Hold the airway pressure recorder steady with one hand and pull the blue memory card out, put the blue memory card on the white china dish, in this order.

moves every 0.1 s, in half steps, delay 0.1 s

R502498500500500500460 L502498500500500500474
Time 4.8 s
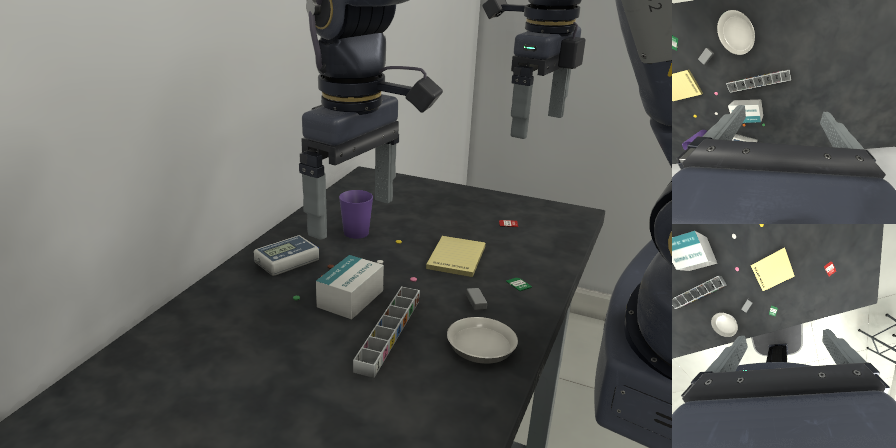C526 R569573476500600500565500576110e637476474 L501581421500600500435500424110e540480368

R490504502500494502460 L498502509500508500500
R473514506501486504460 L491510523500518500500
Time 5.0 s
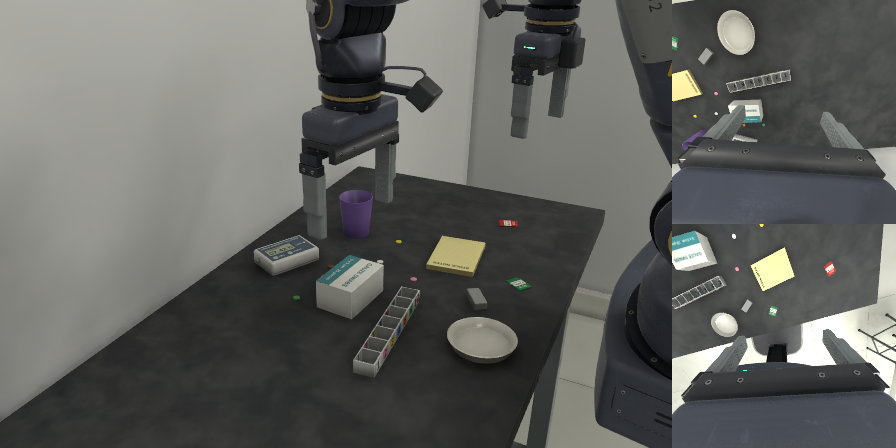C526 R568573476500600500564500577110e637476474 L501581421500600500435500424110e540480368

R449526511501478504460 L481518537500530500500
R432534515499470506460 L474524551498542500500
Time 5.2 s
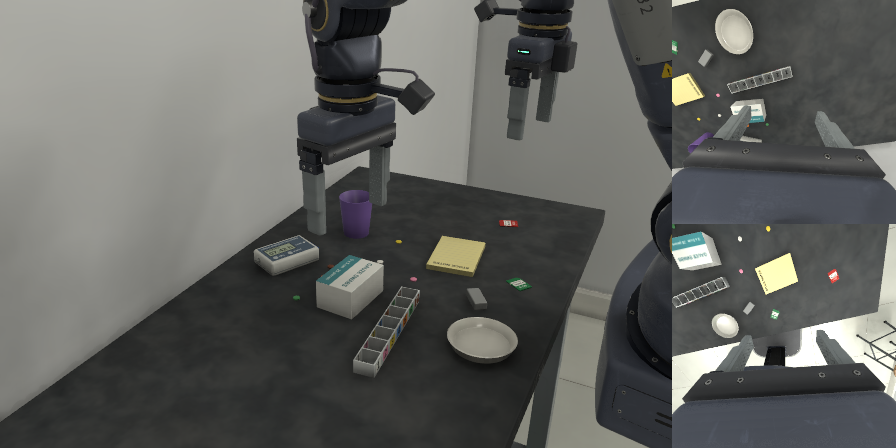C526 R565575477499600500559501580085e635477475 L500583424500600500429500429086e538481370

R420538519500464508465 L470528560498548500500
R418538520500464508500 L470530562498550500500
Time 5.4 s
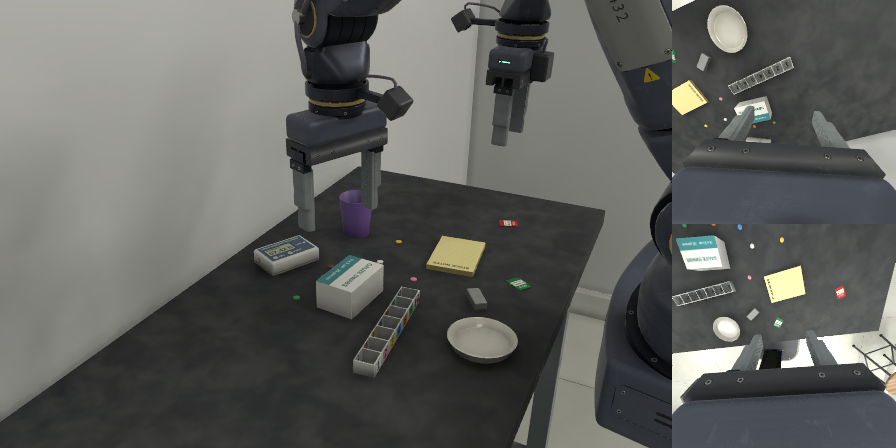C526 R557579478497600499550502587056e628478477 L497586430500600499419500442084e534484374

R418538518500464510500 L470530562500552500500
R418540518500462510500 L468530562500552502500
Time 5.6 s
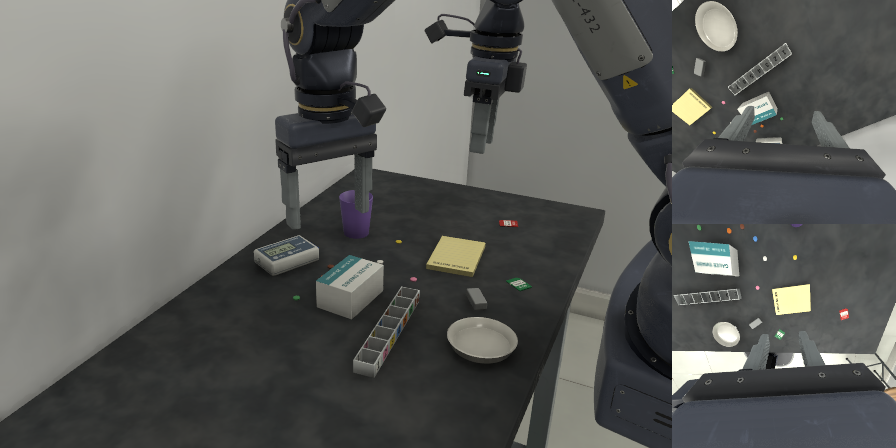C526 R548583481494600499538503593042e620482480 L494589437500600498409499458084e529487380

R420538517502462510500 L468528562500550502500
R418538518502462510500 L469528564500552502500
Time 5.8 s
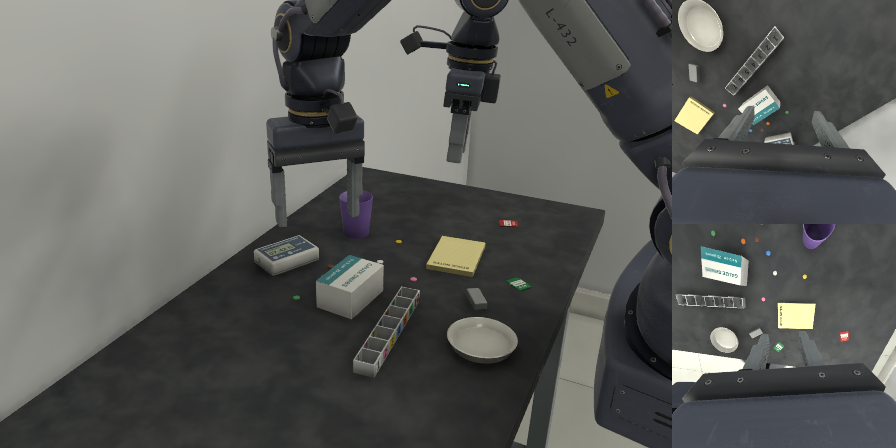C526 R542586482492600498528504596042e613486483 L491592442500600498404499471084e525492385

R420538517500464510500 L468530562500552500500
R420540517500464508500 L469530564498552500500
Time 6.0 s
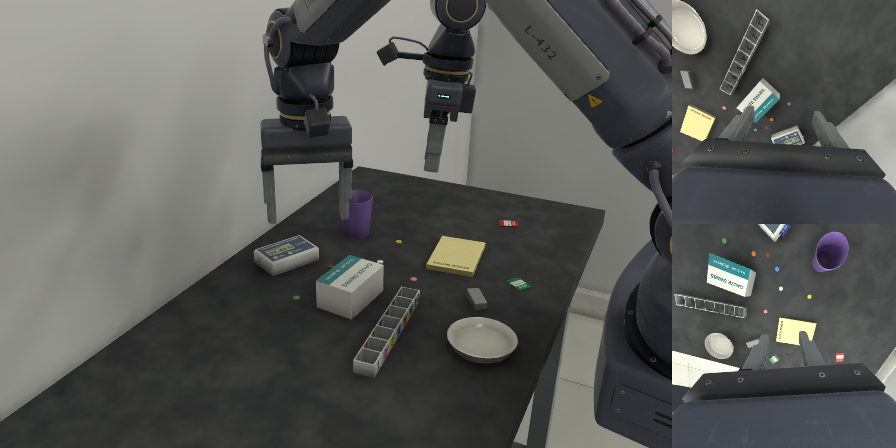C526 R533590484489599497514504599042e606490486 L488595448499600498401499489084e521497390

R420538517502464508500 L470530562498550500500
R418538518502464510500 L470530562500552502500
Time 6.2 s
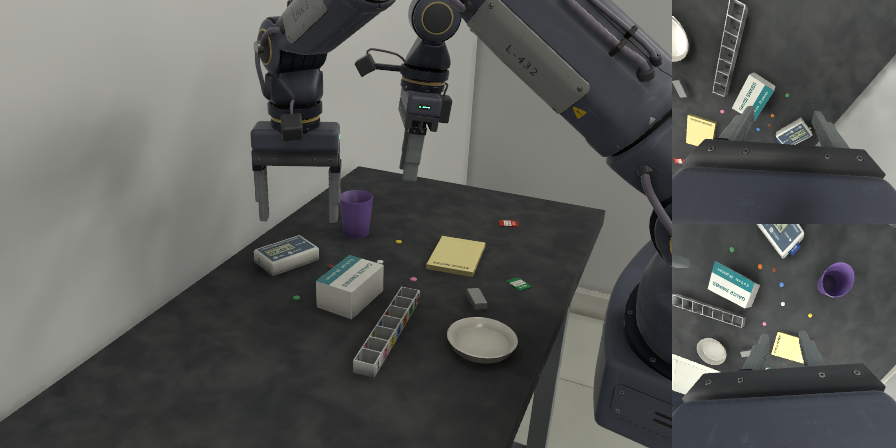C526 R522595486487599495498505600042e600496488 L483599457499600497401500513084e518502395

R420540519500464510500 L470534560500550502500
R424542516500464510500 L470536558500550502500
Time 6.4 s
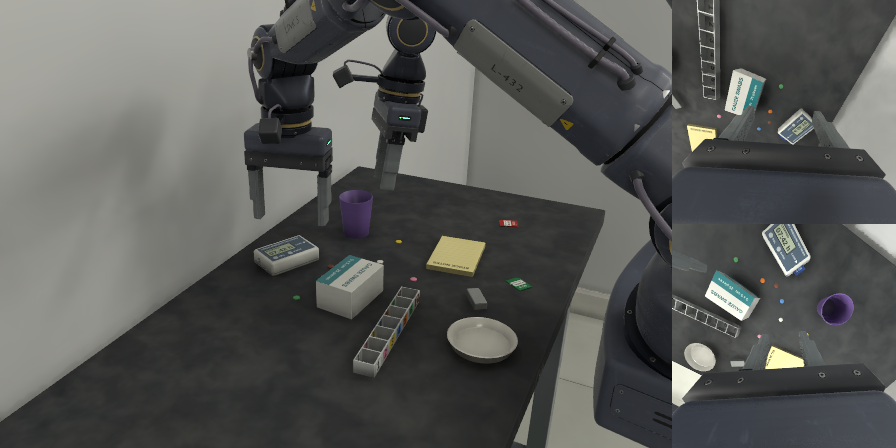C526 R513600489484599493484504599042e594503491 L480602463499600497405499531084e515509401

R426548516500462508500 L471540557500552500500
R428550518502464510500 L473542553500550500500
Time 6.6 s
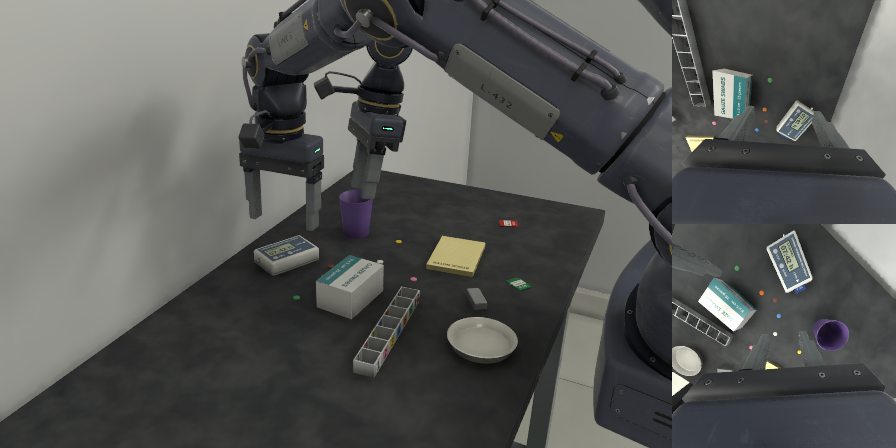C526 R505604490482598491471504596042e588511493 L477606470498600497412500548084e513516406

R434554516502464510500 L478546548498548502500
R444554514500468508500 L480544541498544502500
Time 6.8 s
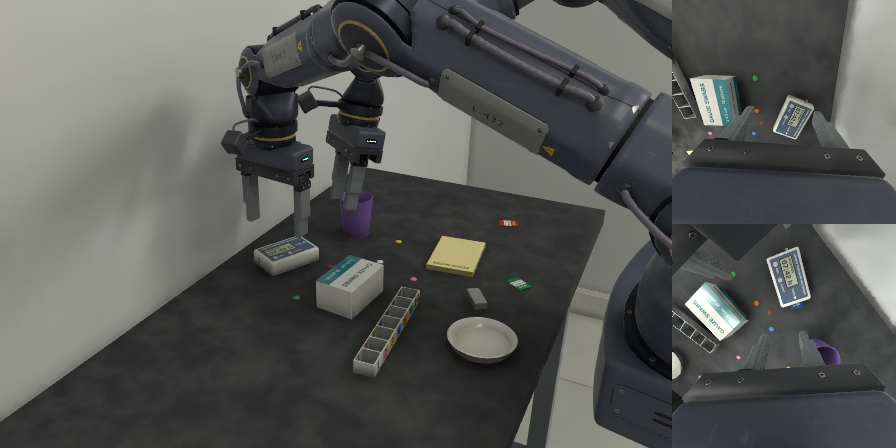C526 R498610493481598489459502591042e583520494 L474611475498600497422500563084e512524411

R459548511499474506500 L484538532500536502500
R471540508501480506500 L491532523500528500500
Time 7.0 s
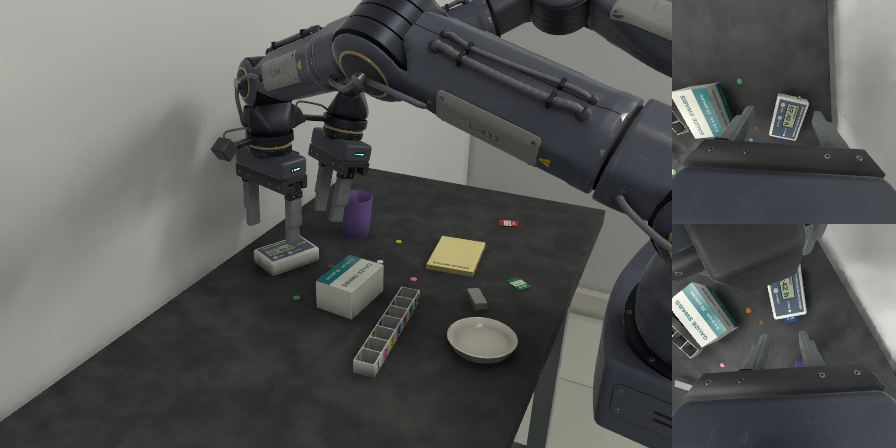C526 R493615494480597487450502587042e578530494 L472615478497600497430500572084e512531416

R482524504501486506500 L497520513500520500500
R494510501 L499508506
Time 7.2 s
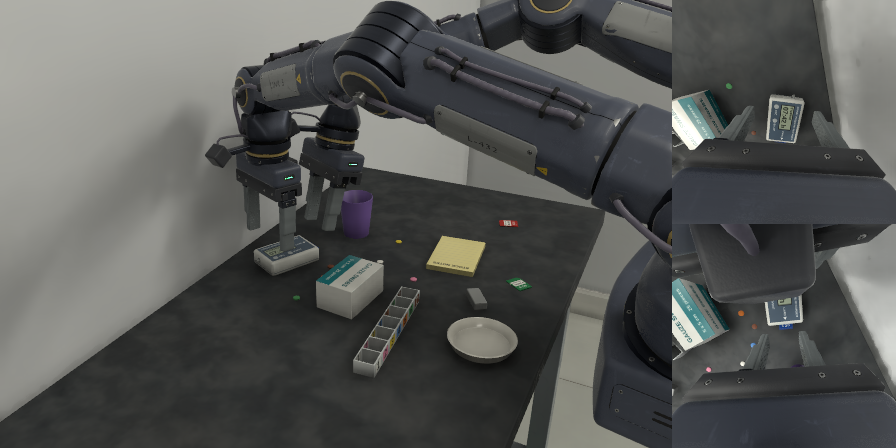C526 R490619495480597485444501583042e575536493 L471618481497600497438500579084e512536418

hold
hold
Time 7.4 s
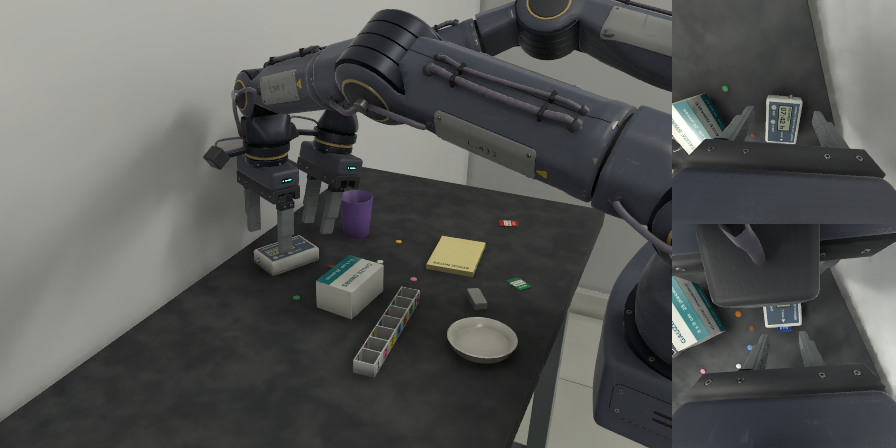C526 R489621495479597485442500581042e575538493 L470620482497600497442501581084e512538420

hold
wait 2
R502496498 L505498497
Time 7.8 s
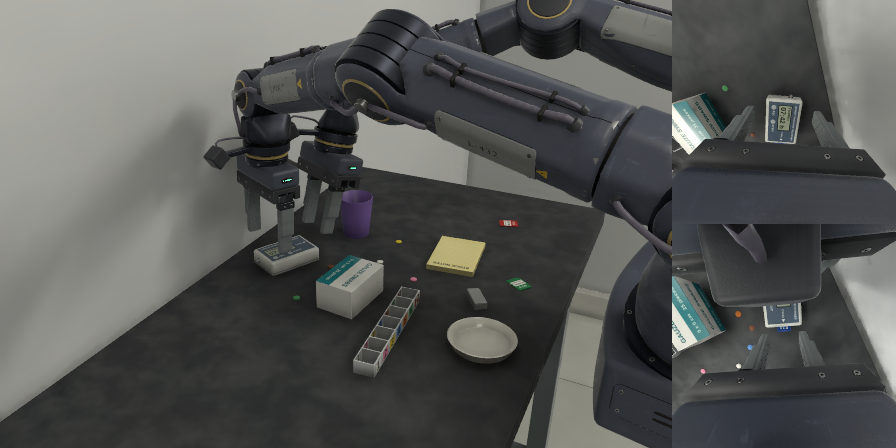C526 R489621495479597485442500581042e575538493 L470620482497600497442500581084e512538420

hold
hold
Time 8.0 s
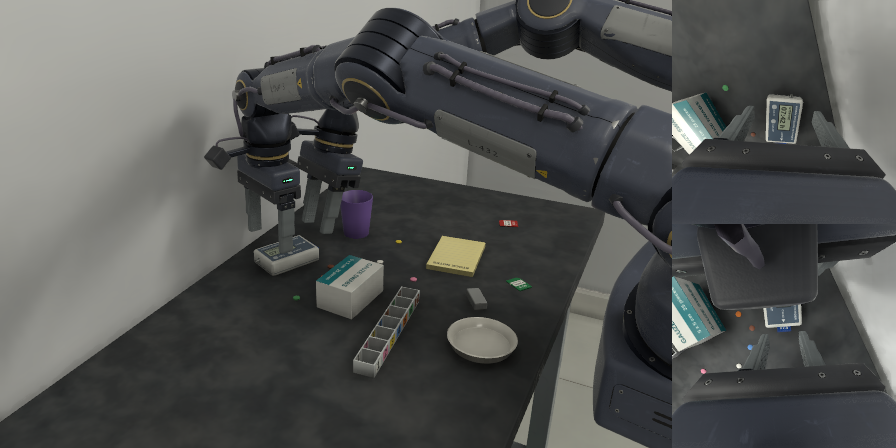C526 R489620495479597485442500581042e575538493 L471620482497600497442501581084e512538419

hold
R504510499 L500512500
R504520499 L500528502502500502500
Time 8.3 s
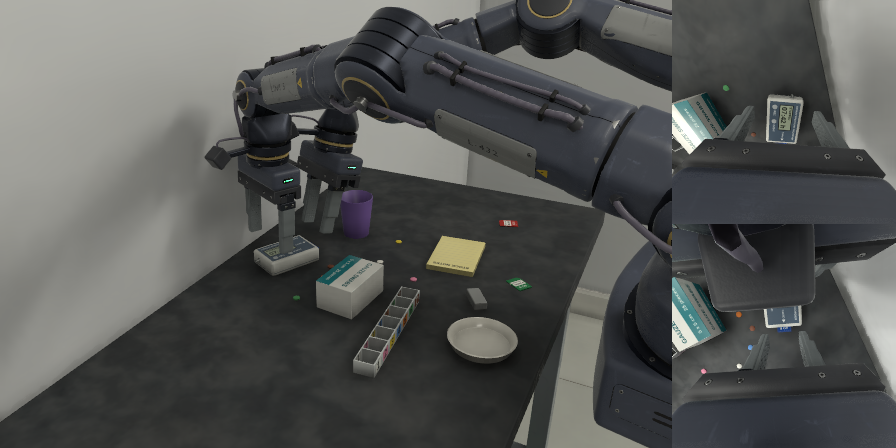C526 R489620495479597485442500581042e575538493 L471620482497600497442500581084e512538419

R502528500 L502540500
R500526498502500500500 L502538500
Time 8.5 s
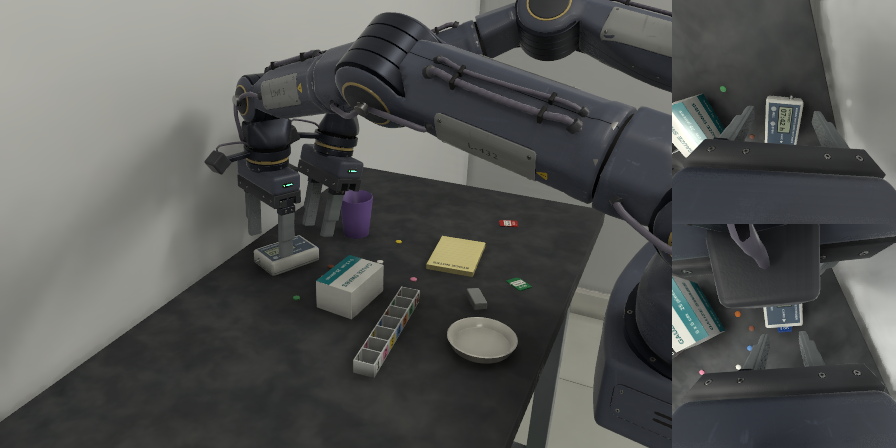C526 R489623495479597485442500581042e575539493 L470623482497600498442500581084e512540420

R501526496 L502530500
R499522496 L502520500500500500460
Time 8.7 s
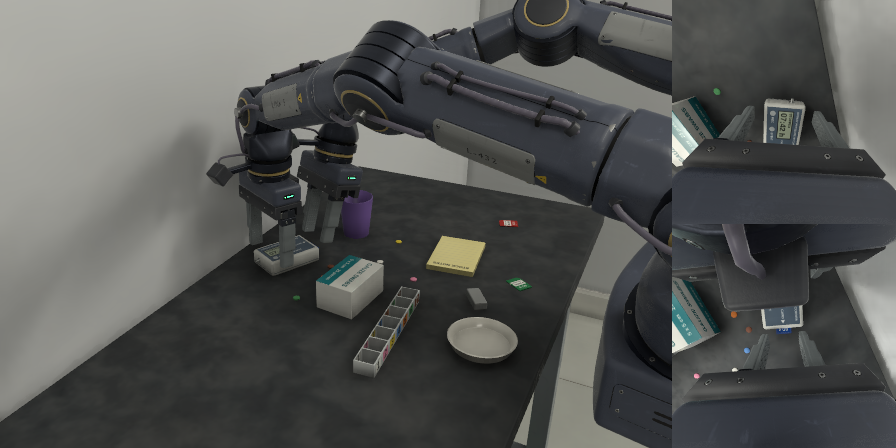C526 R489626495479597485442500581042e574541493 L470627482497600498442499581084e512542420

R500516498500502500500 L502510498500500500460
R502510498 L502506498500500500460
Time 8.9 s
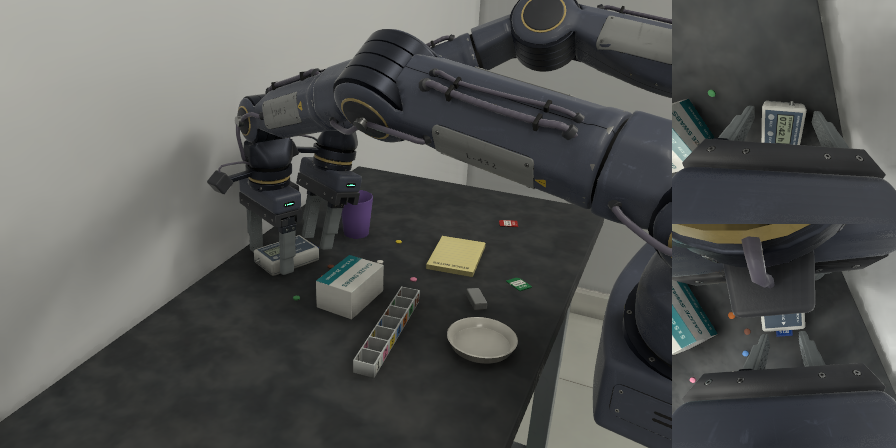C526 R488627495479597485442500581042e573543492 L470629482497600498442499581084e512544421

R502504500
R502504500 L504498499500500502460
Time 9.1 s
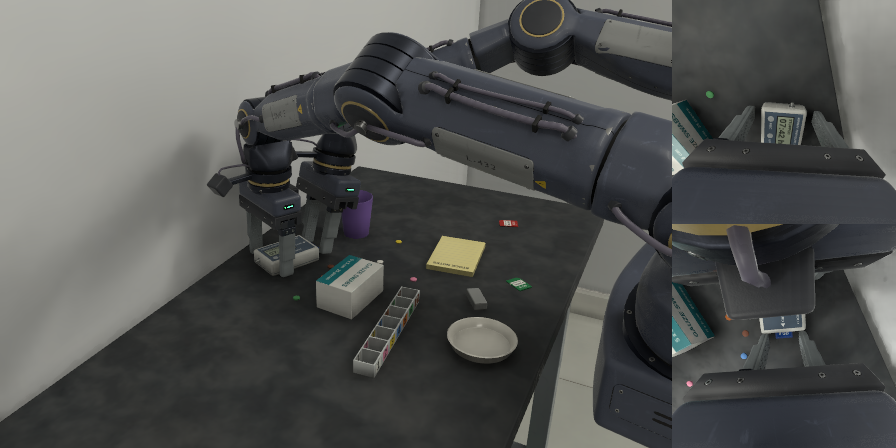C526 R488629494479597486442500582042e573544492 L470630482497600498442500581084e512544421

L504498499500500502460
L502498500500500500490
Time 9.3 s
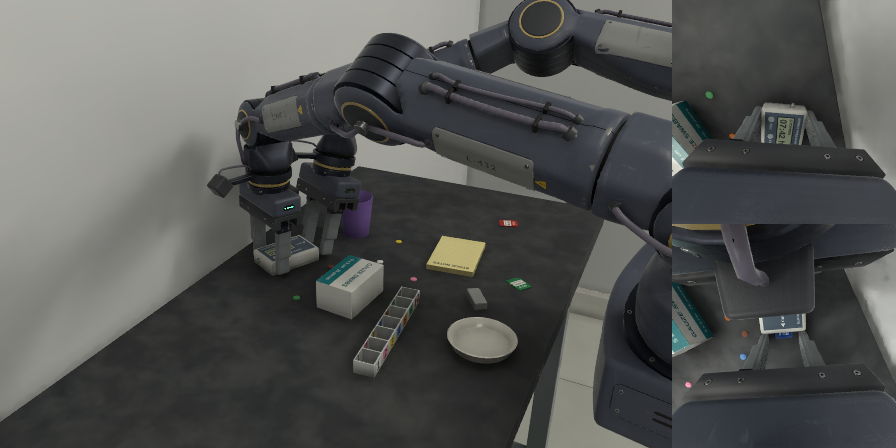C526 R488630495479597486442500582042e573544492 L470630482497600498442500581060e512544421

L502498500500500500490
R502498498500500500460 L502498500500500500490
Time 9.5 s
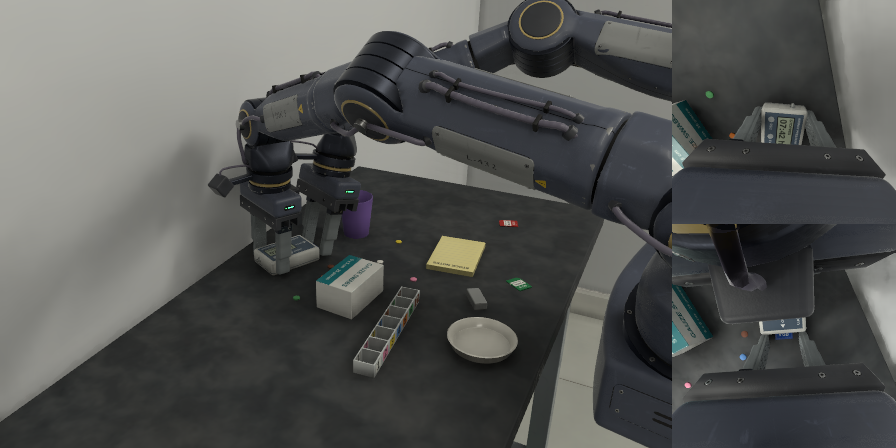C526 R488630494479597486442500582042e573544492 L470630482496600498442499581060e512544421

R502498498500500500460
R504498499500500500460
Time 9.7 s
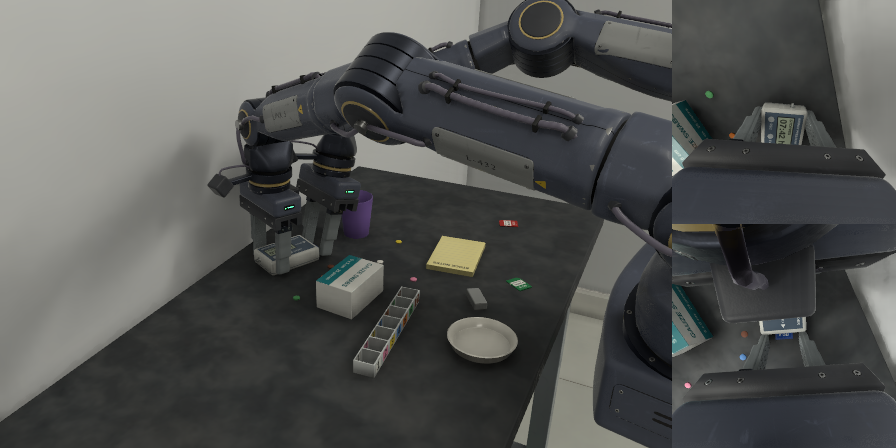C526 R488630495479597486442500582042e573544492 L470630482496600498442499581060e512544421

hold
R502498500500500500464
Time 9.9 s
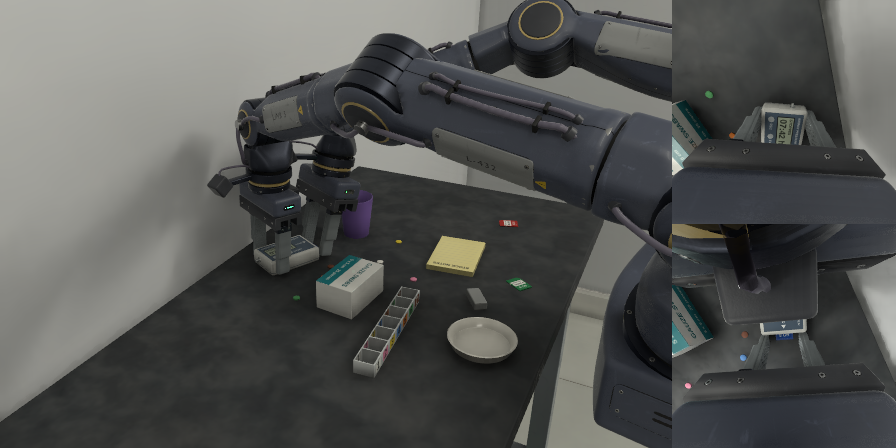C526 R488630494479597485442500582036e573544492 L470630482497600498442500581060e512544421

L502498498
hold
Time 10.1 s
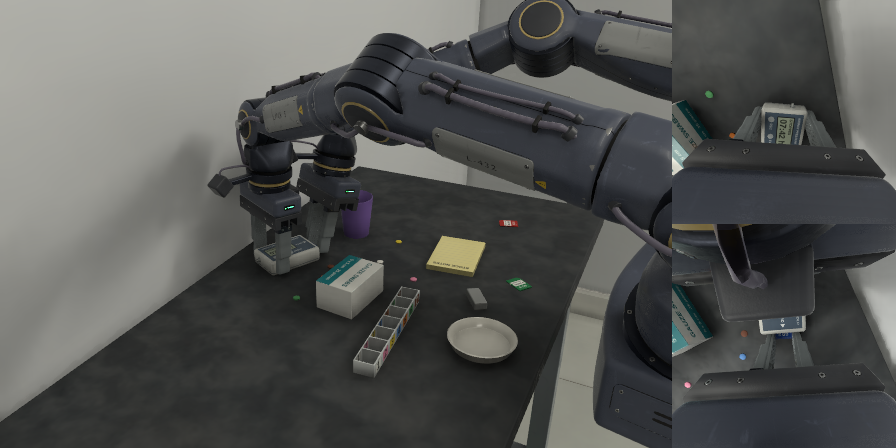C526 R488630495479597486442500582023e573544492 L470630482497600498442500581060e512544421

hold
hold
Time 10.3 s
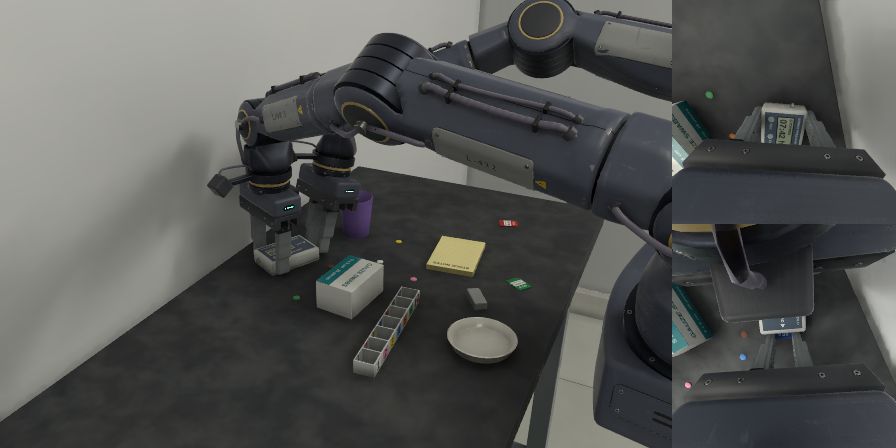C526 R488630495479597486442500582023e573545492 L470630482497600498442500581060e512544421

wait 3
R506498501
R511498504
R516498509
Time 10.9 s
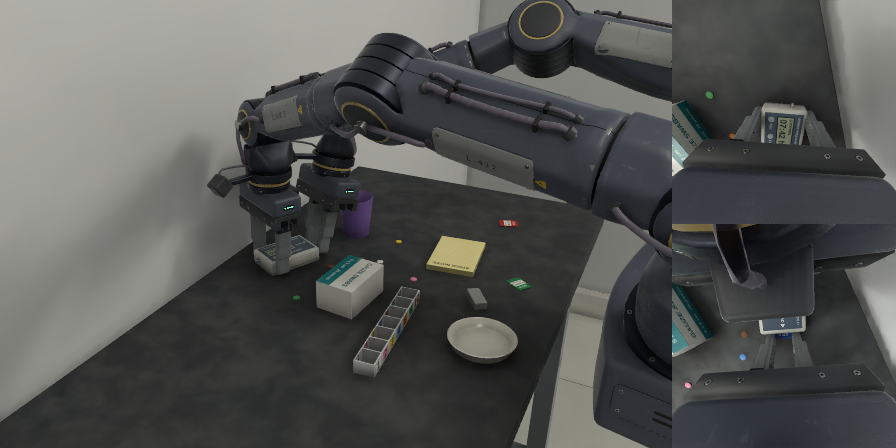C526 R488630495479597486442500582023e573544492 L470630482497600498442500581060e512544421

R521498514
R526498515
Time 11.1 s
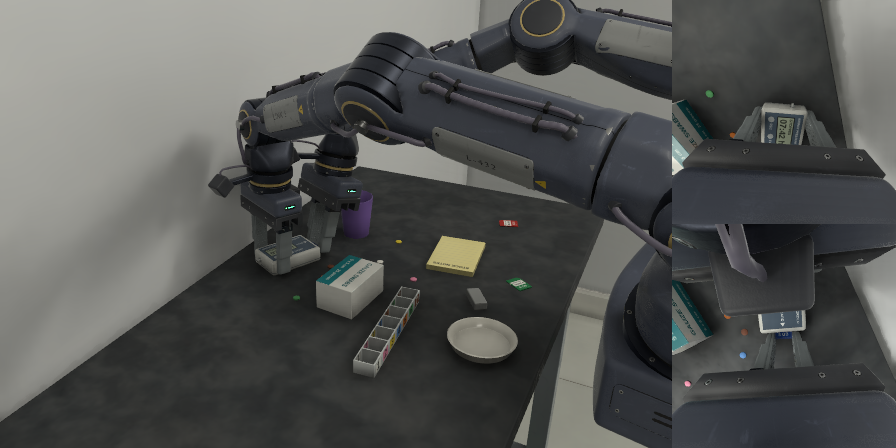C526 R489630495479597485442500582023e574544493 L471630482497600498442500582060e512544421

R526498517
R521496512
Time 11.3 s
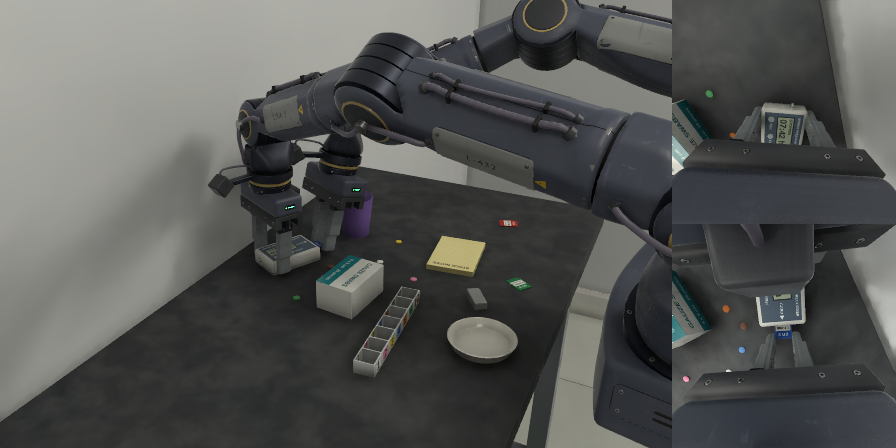C526 R491630497479597486442500582023e575542495 L471630482497600498442500581060e512544421

R515492505
R514482497
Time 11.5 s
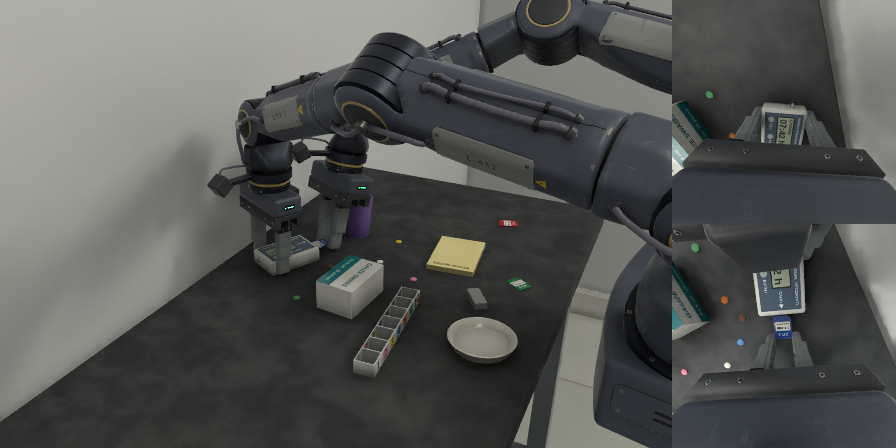C526 R493630498479597485442500582023e577541496 L470630482497600498442499581060e512544421

R512470491 L502498500500500502524
R513460485
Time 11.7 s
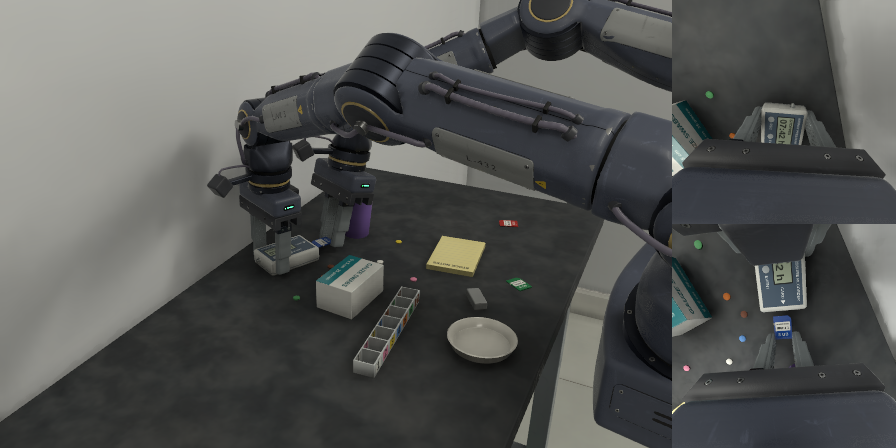C526 R495629498479597485442500582023e578539497 L470630482497600498442500581060e512544421

R515460483
R512474487 L502498498500500500500
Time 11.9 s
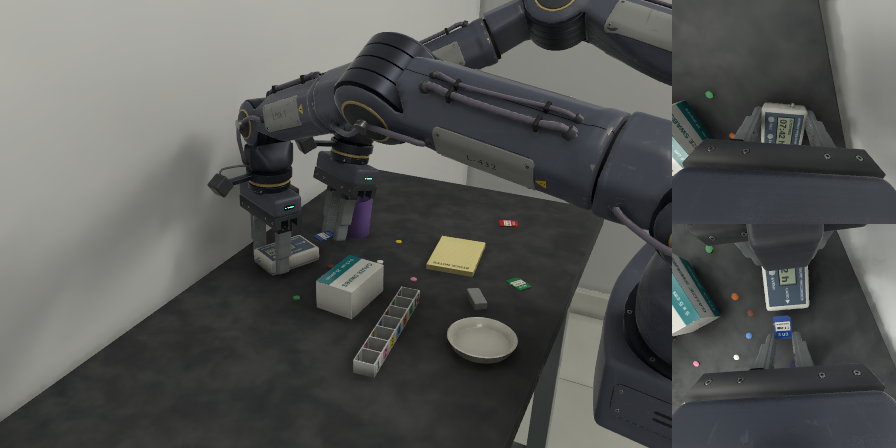C526 R496625497479597486442500582023e579535497 L470630482496600498442499581060e512544421

R505490493
hold
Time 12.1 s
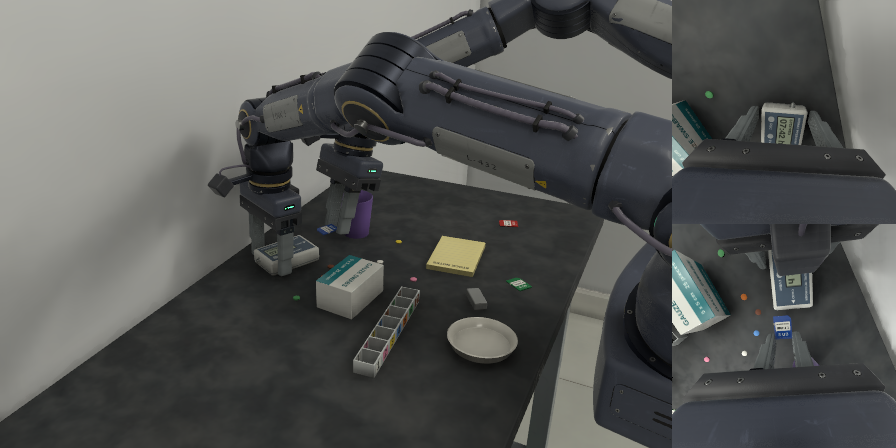C526 R497622495479597486442500582023e580531497 L470630482496600498442499581080e512544421

hold
R502498500 L504498499
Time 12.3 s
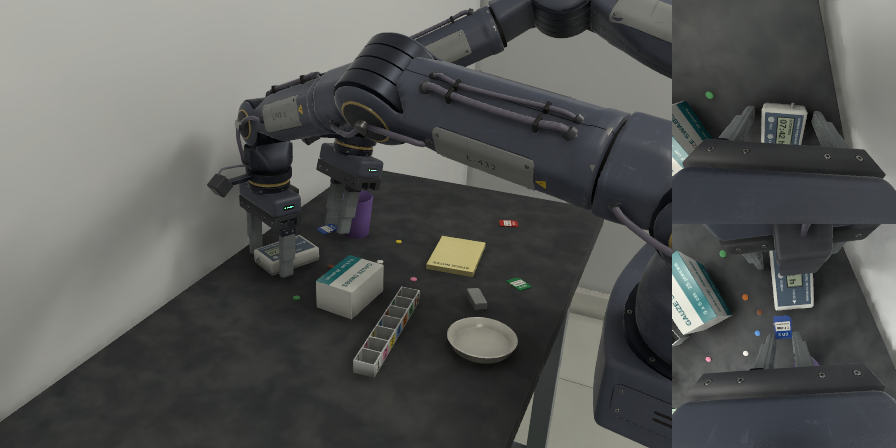C526 R497622495479597485442500582023e580531497 L470630482496600498442499581084e512544421

hold
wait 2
R510476490502500500500 L503474497
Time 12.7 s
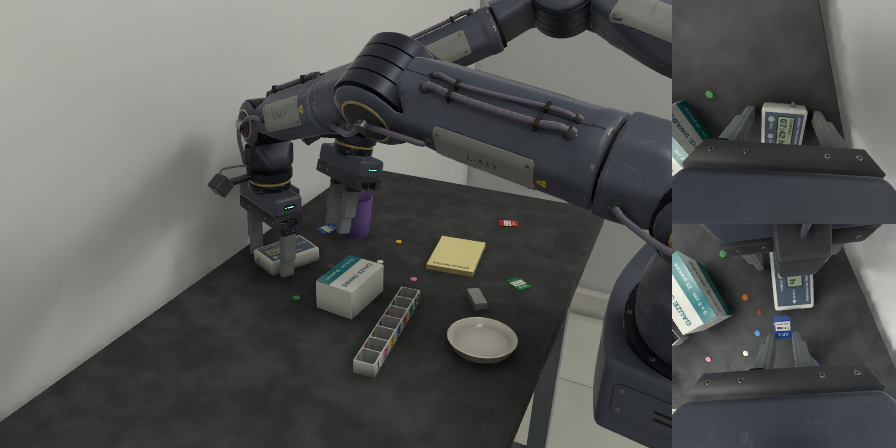C526 R497622495479597485442500582023e580531497 L470630482496600498442499581084e512544421

R519456475502500498500 L507448494
R537446451503500495500e521444491 L511418494502500500500
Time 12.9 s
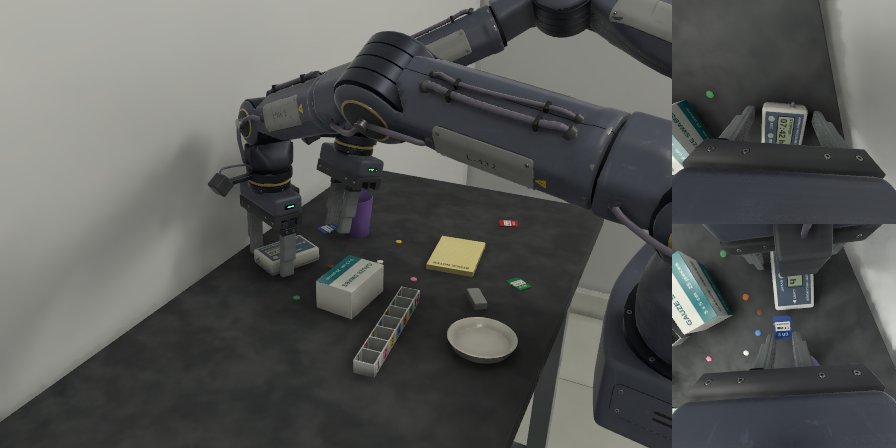C526 R497620495480597486442500582023e581530497 L470629482496600498442500581084e512543420

R555452431503500493500 L516404490502500498500
R564466419505500493500 L527406482503500495500
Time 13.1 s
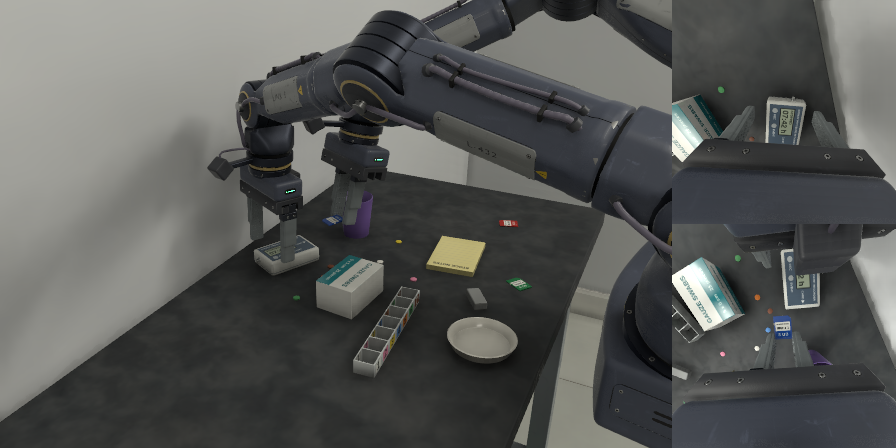C526 R500615490481597487442500582023e583524496 L471621482496600498442499581084e512537418

R567484414505500493500 L537426472
R569494411505498493500 L538452467502500498500
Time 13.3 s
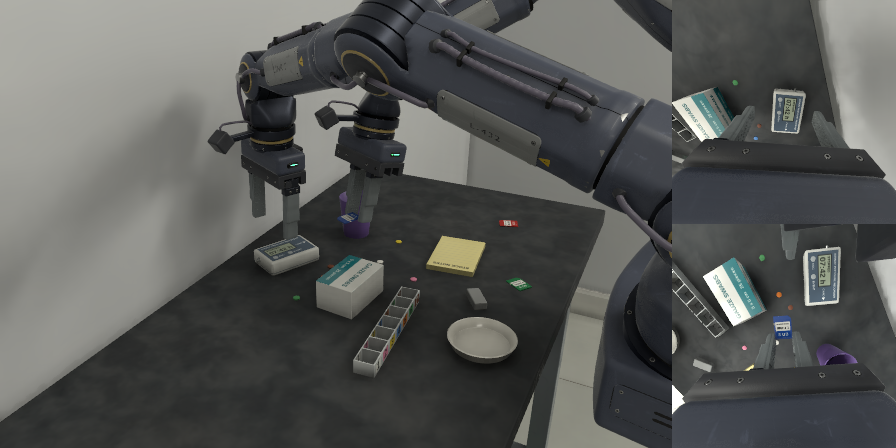C526 R507611482483598488443500582023e586516494 L474611480498600500442499581084e512529415

R569498411503498493500 L537472472502500498500
R569498411503500495500 L523488483
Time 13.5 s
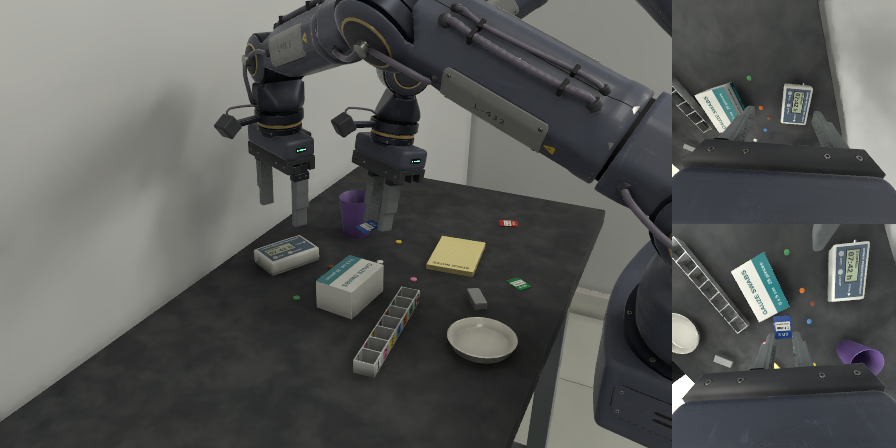C526 R512611475485598490442500582023e587509490 L477606478498600500442499581084e513521410

R569500411505500493500 L509496492500500498500
R570498409505500493500
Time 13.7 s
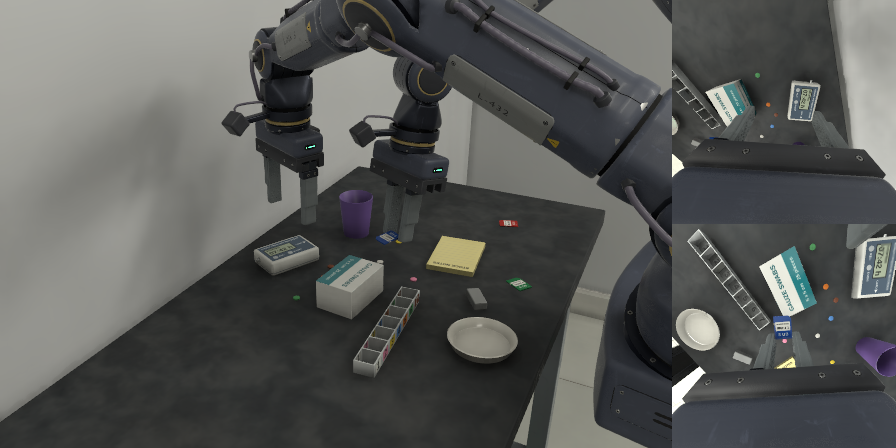C526 R521610463487599491442500582023e588505486 L480604475499600501442499581084e513518408

R569500411505500493500 L502500500
R570506409503500495500
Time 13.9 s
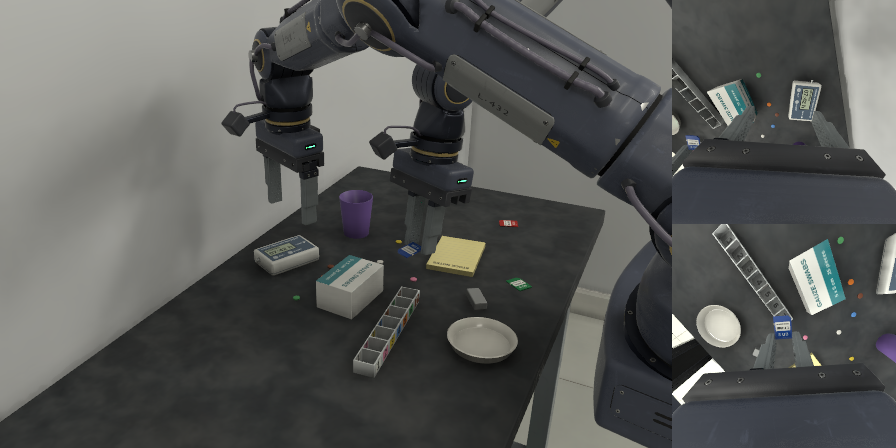C526 R528610454490599493442500582023e589500480 L480604475500600501442499581084e513518408

R567516414503500493500
R561530423505500493500 L502498500
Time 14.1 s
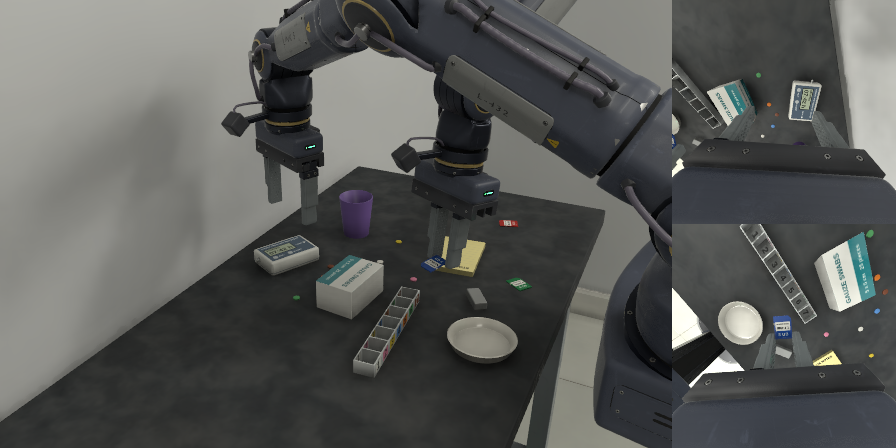C526 R535611444491599494442499582023e589497473 L480604475500600501442499581084e513518408

R550540436
R537544453503500495500
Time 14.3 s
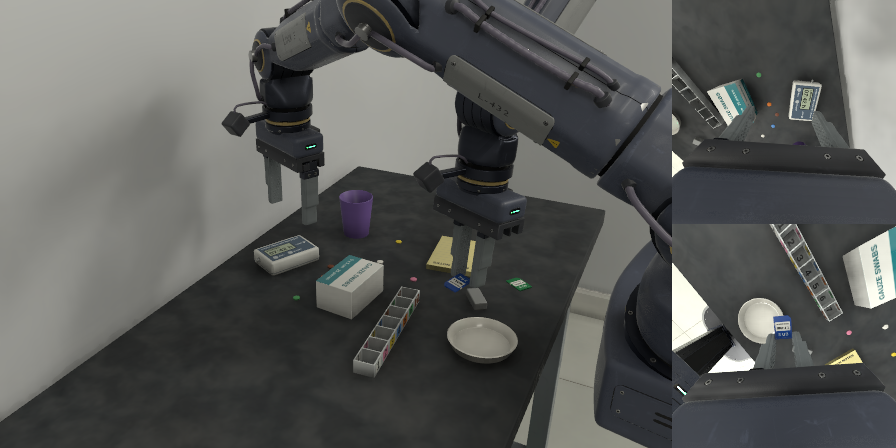C526 R540613438493600495442500582023e587496467 L480604475500600500442499581084e513518408

R525538472
R514524487
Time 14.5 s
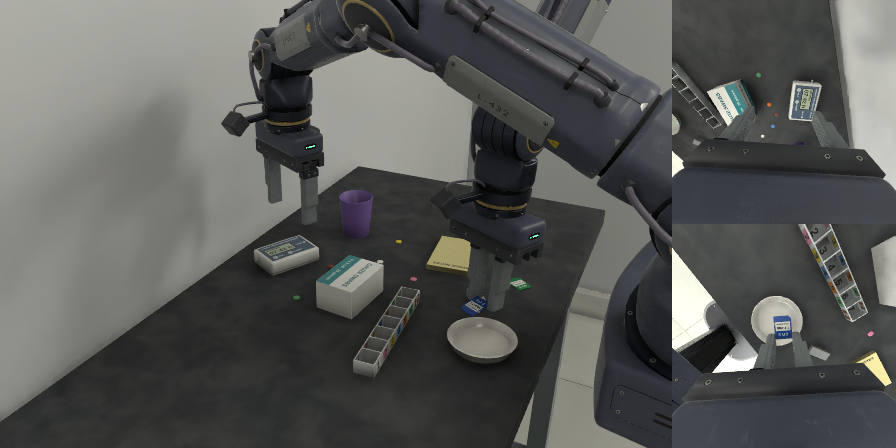C526 R544618432495600497442500582023e584497461 L480604475500600500442499581084e513518408

hold
hold
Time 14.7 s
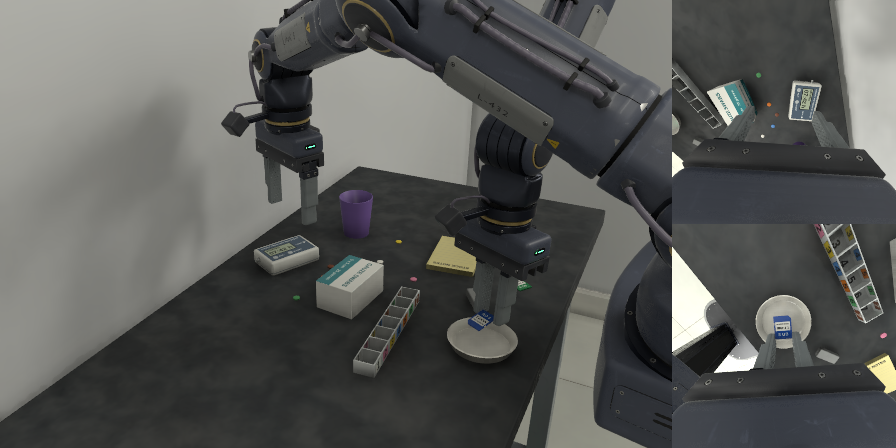C526 R546621429496600497442500582023e582498459 L480604475500600500442499581084e513518408

hold
R500510500
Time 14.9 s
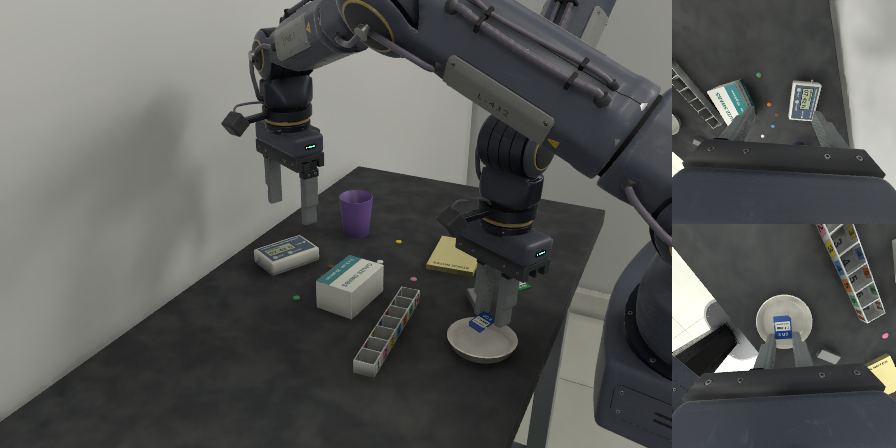C526 R547622429496600497442500582023e582498459 L480604475500600500442499581084e513518408

R500522500
R500530502
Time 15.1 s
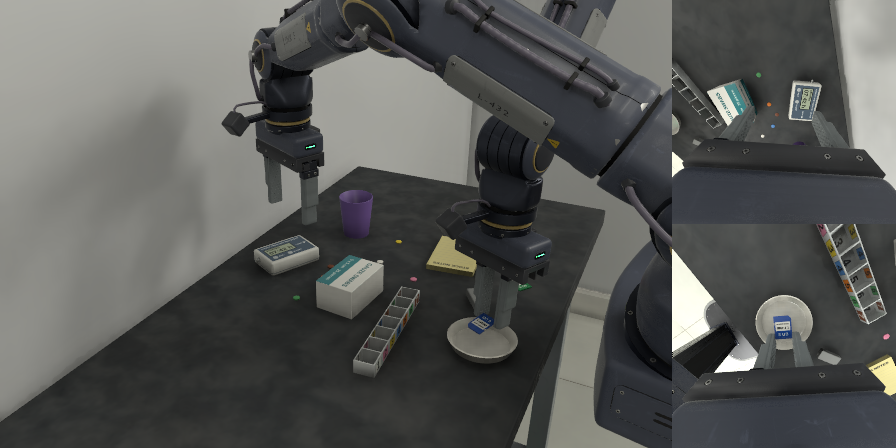C526 R546623429496600497442500582023e582499459 L480604475500600500442499581084e513518408

R502528502
R502522500
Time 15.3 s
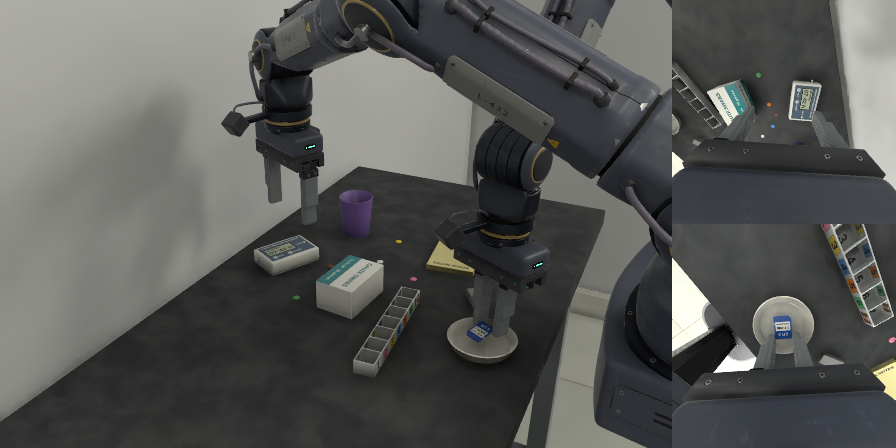C526 R546627429496600497442500582023e580501458 L480604475500600500442499581084e513518408

R502514500
R500510500
